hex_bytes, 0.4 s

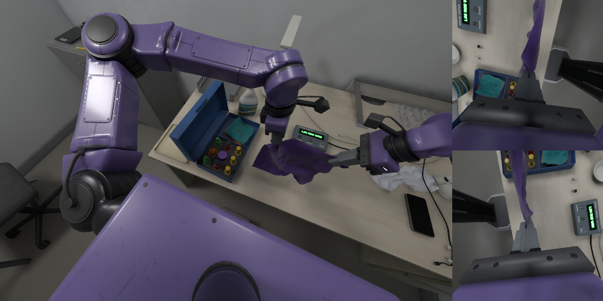R 322 406 181, -40 90 17, 39 1 92, 2. L 158 397 250, 22 97 -9, -39 0 -92, 3. Base. Head 25 62. Camera 697, 0 88 47, 100 0 0

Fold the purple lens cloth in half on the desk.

800800800800800800F71800800800800800800FDA800800800800800
